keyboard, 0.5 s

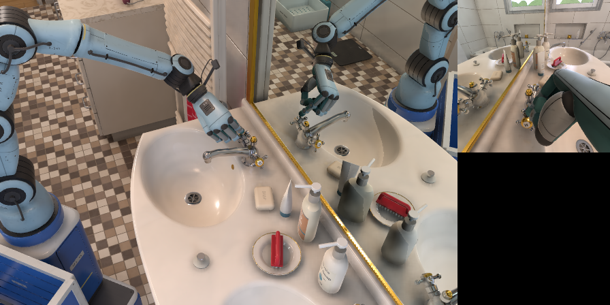R 38 880 965, 58 81 11, 31 -9 -95, 0, tips 25 52 96, 22 47 144, 7 52 88, -12 48 79, -26 46 71. Camera 1822, 0 71 71, 100 0 0

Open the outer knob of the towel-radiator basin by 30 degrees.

> d1 r1 s1 index -2 10 5
